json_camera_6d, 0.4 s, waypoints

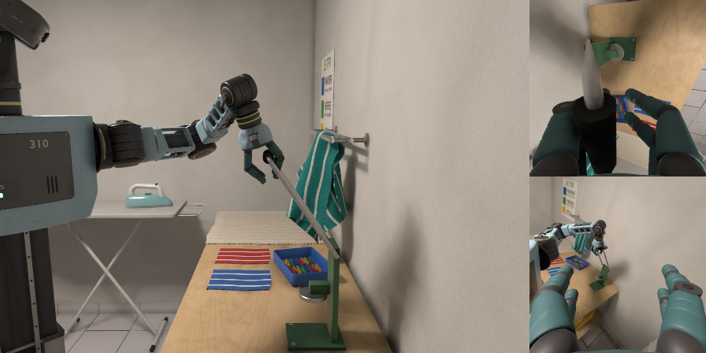R -381 -175 545, 79 5 61, 61 -23 -76, 112, tips 19 -66 131, 19 66 131, -19 66 131, -19 -66 131. L 9 -7 1023, 32 89 32, -95 32 5, 18, tips 19 17 131, 19 -17 131, -19 -17 131, -19 17 131. Camera 1473, 0 -99 -16
{"right": {"position": [-0.381, -0.175, 0.545], "rotation": [-0.102, -0.972, 0.210, 0.608, -0.228, -0.761], "gripper": 0.112, "thumb": [0.019, -0.066, 0.131], "index": [0.019, 0.066, 0.131], "middle": [-0.019, 0.066, 0.131], "ring": [-0.019, -0.066, 0.131]}, "left": {"position": [0.009, -0.007, 1.023], "rotation": [0.054, 0.324, -0.944, -0.946, 0.319, 0.055], "gripper": 0.018, "thumb": [0.019, 0.017, 0.131], "index": [0.019, -0.017, 0.131], "middle": [-0.019, -0.017, 0.131], "ring": [-0.019, 0.017, 0.131]}}

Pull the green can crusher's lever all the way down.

{"right": {"position": [-0.382, -0.175, 0.545], "rotation": [-0.104, -0.972, 0.211, 0.606, -0.230, -0.761], "gripper": 0.112, "thumb": [0.019, -0.066, 0.131], "index": [0.019, 0.066, 0.131], "middle": [-0.019, 0.066, 0.131], "ring": [-0.019, -0.066, 0.131]}, "left": {"position": [-0.082, 0.070, 1.041], "rotation": [0.016, 0.444, -0.896, -0.999, 0.052, 0.008], "gripper": 0.018, "thumb": [0.019, 0.017, 0.132], "index": [0.019, -0.017, 0.132], "middle": [-0.019, -0.017, 0.132], "ring": [-0.019, 0.017, 0.132]}}
